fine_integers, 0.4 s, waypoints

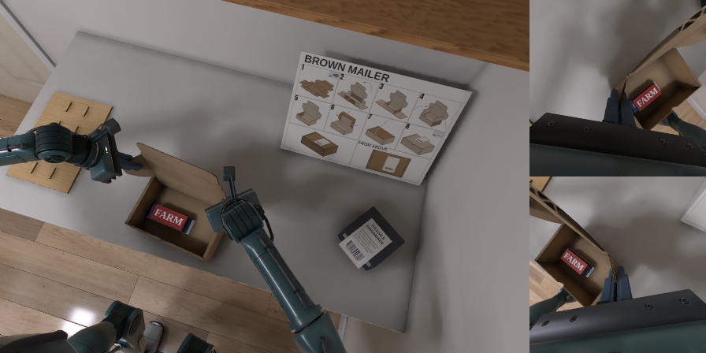R 517 -123 968, 32 39 -86, 75 -66 -1, 2. L 518 125 968, 32 -37 -87, -75 -67 1, 2. Base. Camera 321 -298 1792, 33 13 -93, 38 -92 0
51700,-12295,96796,-25786,-11665,-6882,214,51777,12530,96815,25971,-11569,6739,214,0,0,0

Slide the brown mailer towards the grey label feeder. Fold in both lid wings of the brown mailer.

50825,-10842,96609,-29450,-3890,-7567,20,51085,11042,96816,29583,-3672,7583,0,1,5,-1
